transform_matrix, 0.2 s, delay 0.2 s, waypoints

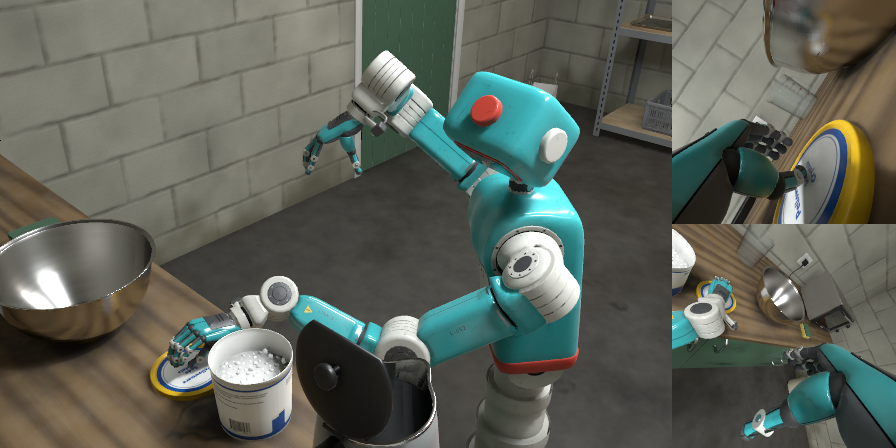R 337 -23 1145, 1 0 -100, 100 -4 1, 63, tips 10 -8 81, 14 69 82, 3 70 83, -8 70 80, -19 69 68. L 558 163 926, 53 36 -76, -69 -34 -64, 22, tips 9 -18 81, 14 -50 83, 3 -50 83, -8 -50 80, -18 -51 72. Camera 330 919 1585, 0 -87 -49, -100 0 -1
right matrix: 0.045 0.999 0.007 0.337 0.999 -0.045 -0.001 -0.023 -0.001 0.007 -1.000 1.145; gripper: 0.063; thumb: 0.010 -0.008 0.081; index: 0.014 0.069 0.082; middle: 0.003 0.070 0.083; ring: -0.008 0.070 0.080; little: -0.019 0.069 0.068
left matrix: 0.492 -0.687 0.535 0.558 -0.868 -0.339 0.362 0.163 -0.068 -0.642 -0.763 0.926; gripper: 0.022; thumb: 0.009 -0.018 0.081; index: 0.014 -0.050 0.083; middle: 0.003 -0.050 0.083; ring: -0.008 -0.050 0.080; little: -0.018 -0.051 0.072

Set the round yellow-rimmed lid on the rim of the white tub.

right matrix: 0.040 0.999 0.010 0.338 0.999 -0.040 -0.002 -0.022 -0.002 0.010 -1.000 1.145
left matrix: 0.492 -0.690 0.530 0.548 -0.868 -0.341 0.361 0.155 -0.069 -0.638 -0.767 0.923; gripper: 0.046; thumb: 0.011 0.006 0.080; middle: 0.003 -0.051 0.082; little: -0.018 -0.052 0.072
